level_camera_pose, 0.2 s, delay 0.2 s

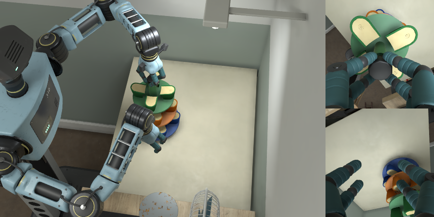R -93 1279 692, 9 99 14, -86 0 51, 55, tips 19 -36 131, 19 36 131, -19 36 131, -19 -36 131. L -88 1232 932, 0 100 0, 74 0 -67, 8, tips 20 12 128, 19 -12 129, -19 -13 129, -19 15 129. Base. Camera 1537, -3 84 54, 100 4 0
R477820423509599514414500551055t500500500i500500500m500500500r500500500 L478808483500600500574500433008t500500500i500500500m500500500r500500500 B500500500

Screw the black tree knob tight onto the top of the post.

R477820423509599514414500551056t500499500i500501500 L478808483500600500479500402000t499482490i500533477m500535476r500464475
